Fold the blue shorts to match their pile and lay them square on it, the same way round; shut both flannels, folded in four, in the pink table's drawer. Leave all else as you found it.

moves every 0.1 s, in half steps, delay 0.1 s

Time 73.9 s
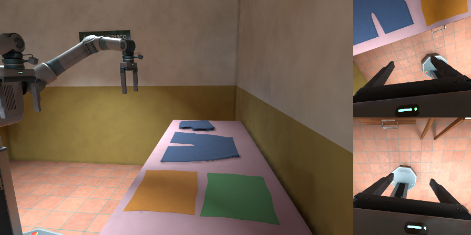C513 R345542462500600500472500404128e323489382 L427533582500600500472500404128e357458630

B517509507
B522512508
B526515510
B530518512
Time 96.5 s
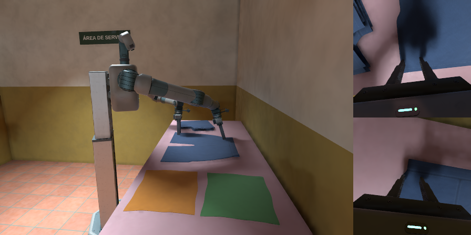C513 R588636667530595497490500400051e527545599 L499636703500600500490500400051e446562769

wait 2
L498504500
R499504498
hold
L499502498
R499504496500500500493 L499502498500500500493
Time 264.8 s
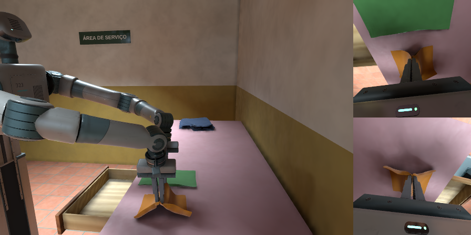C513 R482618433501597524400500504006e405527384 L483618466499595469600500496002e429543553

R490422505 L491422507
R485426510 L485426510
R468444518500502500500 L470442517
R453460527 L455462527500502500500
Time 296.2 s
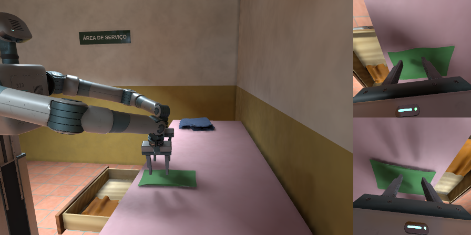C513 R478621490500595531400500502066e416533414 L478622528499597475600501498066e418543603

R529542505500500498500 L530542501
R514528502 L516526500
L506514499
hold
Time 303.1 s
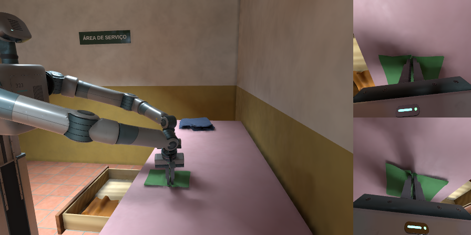C513 R489636494499593536400501496007e416547435 L487636525501599484600500504008e422549589

L498506500
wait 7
R496508498
hold
R496506498
hold
hold
hold
hold
hold
L498504500
hold
L498506500
hold
hold
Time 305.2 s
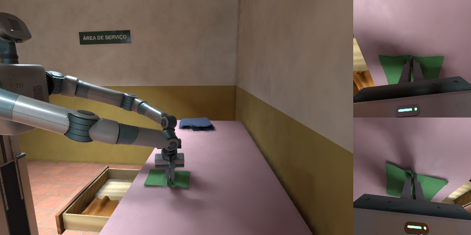C513 R489636494499593536400500496007e416547435 L487636525501599484600500504008e422549589

hold
hold
hold
R496508498
hold
R494506499
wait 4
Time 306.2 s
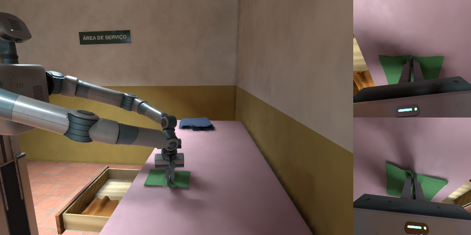C513 R489636494499593536400501496007e416547435 L487636525500599484600500504008e422549589

L498504500
R496508498
hold
R496506498 L498506500
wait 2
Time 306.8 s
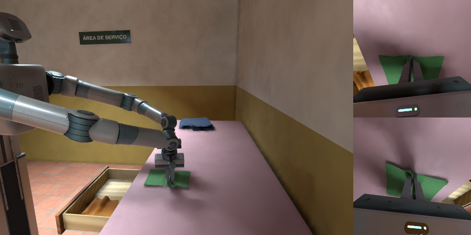C513 R489636494499593536400500496007e416547435 L487636525501599484600500504008e422549589

hold
hold
R496508498
hold
hold
R496506498
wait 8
R496496498 L498494500
R494486499500500498500 L496482500500500498500
R494468499500500496500 L496466500500498496500
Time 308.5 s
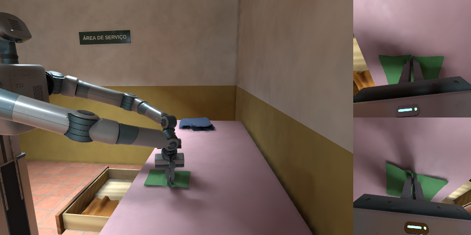C513 R489636494499593536400500496007e416547435 L487636525501599484600500504008e422549589

R494452497 L496452500501498494500
R494440497499498494500 L496442500501498494500
R494438497501498494500 L498438498501498494500
R496438496501500494495 L500438500499500494500
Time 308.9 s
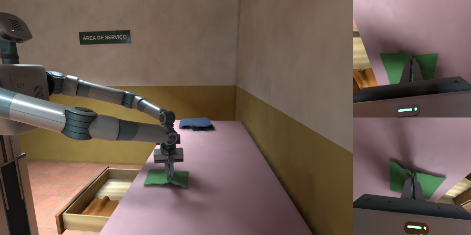C513 R488629494501593536400503495006e417543428 L487629526504599485600497505005e422545592

R498440498501500494500 L500440500499500492500
R500440500501502492500 L502440502501502490490
R500440504501502490500 L502438504501502490500
R500440504501502488500 L503440506501502488500
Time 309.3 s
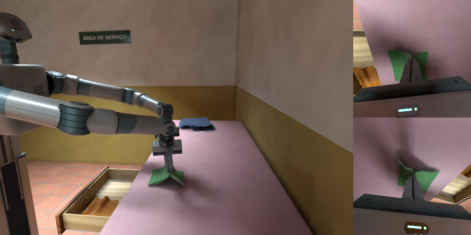C513 R489619494505593536400507496003e417536422 L487619526508598485600492504004e422541596

R501440508501502488500 L505440508501504488500
R503442512500504484500 L507444513500504484500
R504448518500506482500 L514448519500506482500
R511458523500510478500 L521458524500508478500
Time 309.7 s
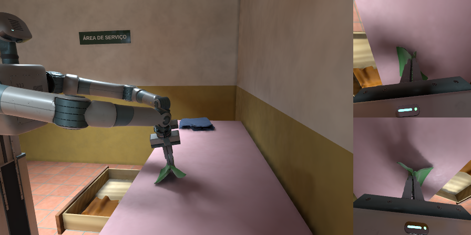C513 R489610496513592536401515498003e417530417 L488610528516598485599485502004e421536601

R517470528499512476500 L529468529499512476500
R522480532499512476500 L533480531499512476500
R520486532500510478500 L536486532500512478500
R517490526500508482500 L529492527500508484500
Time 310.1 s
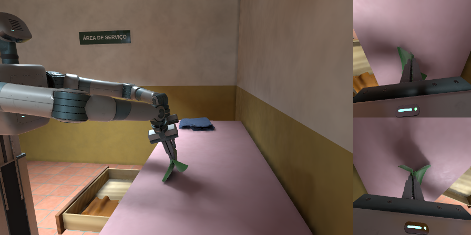C513 R493605500527590535404527504003e418525415 L493605532527595483596472497004e419534607

R512492521501506488500 L522494522501506488500
hold
hold
R498498500500500498500 L500496500
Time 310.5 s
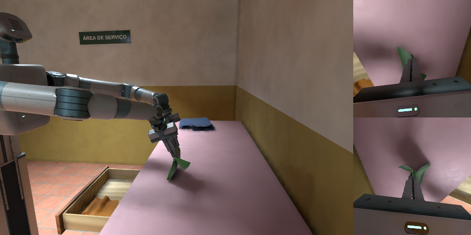C513 R495604504534588534406533507003e418524418 L497604536532593482594466493004e417534610

R498498498
hold
hold
hold
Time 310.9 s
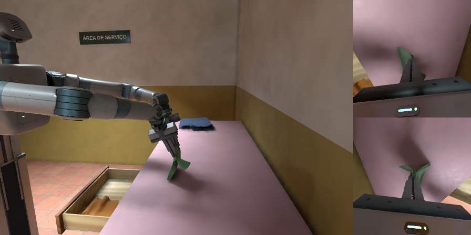C513 R495604504534588534406534507003e418524418 L497604536532593482594466493004e417534610

hold
R502488498500500498500 L502488498500500498500
R508480495 L508480497500500496500
R519468494500500496500 L520468496
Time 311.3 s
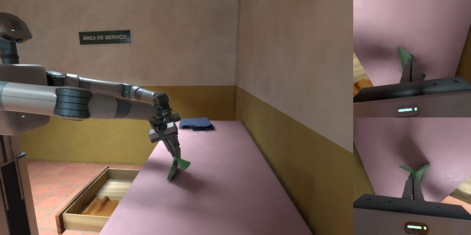C513 R495604504534588534406534507003e418524418 L498603536533593482594466493004e417534610

R529464493499500494500 L530466495499502494500
R543470491499502492500 L542472494499502492500
R547482491499502490500 L548484493499500490500
R533498492499502488500 L534498496501500488500
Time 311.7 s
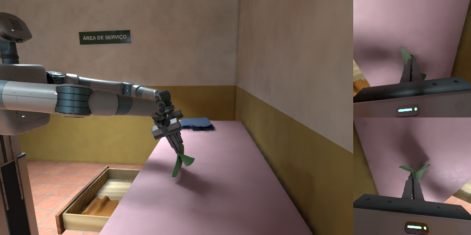C513 R501599503537587533407537507003e419522419 L503599535535592481593463493004e418532608

R512510497501500488500 L512510499501500488500
R482516500501500490500 L482516502501500490500
R462518502501500492500e498502482 L462518504499500492500
R448518504499500494500 L450518503499500494500
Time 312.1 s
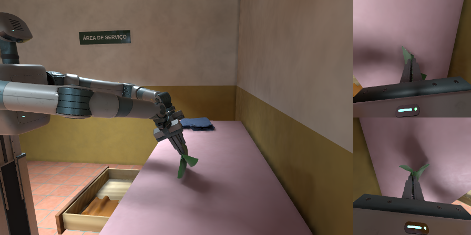C513 R503601503542584533410542507003e419523420 L505601535540589481590458493004e418533608

R444520504 L444520504
R444520504 L444518506500500498500e481510526
R444520504500500498500 L444520506e481506526
R444518502 L442518506500500498500
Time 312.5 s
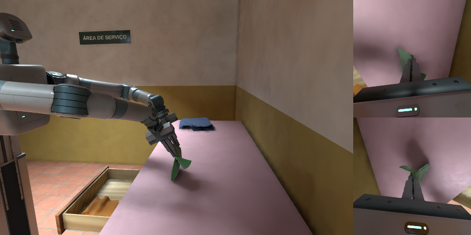C513 R494604504544584533411544507003e418522416 L497604536543588481589456493004e414536614

R442518504 L442518504
R442518504 L442518504
R442518504 L444518504
R444520504500500498500 L444520506
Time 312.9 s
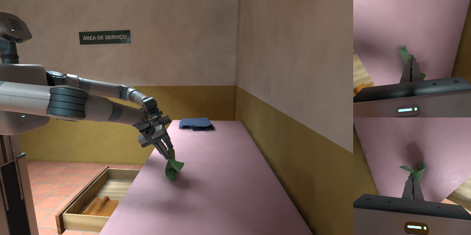C513 R485608505545583533411545507003e417523412 L488608537543588481589455493004e410537619

R444522504 L446522506500500498500
R446526504 L446524506
R448526504 L446528504
R450530503 L448530504
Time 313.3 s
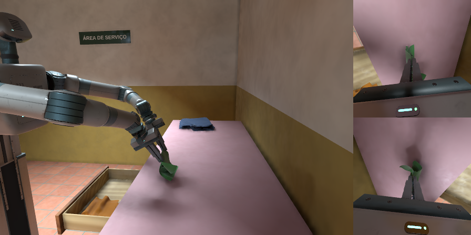C513 R477612506545583533411546507003e416526410 L479612538544588481589454493004e406540623

R450532503e496526496 L450532503
R452534503e496526498 L452534505
R452534503 L454534505
R452536503 L454534505
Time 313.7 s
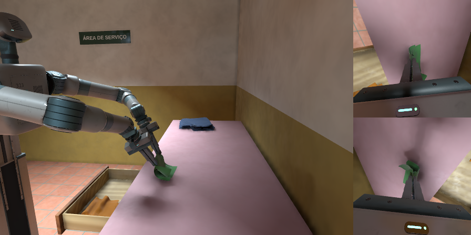C513 R469617507545583533411546507003e415531409 L471617539544588481589454493004e403543626

R452536503 L452534503
R452534503 L450534503
R450532503 L450532505500500502500
R450530503500500502500 L450532505e487512507
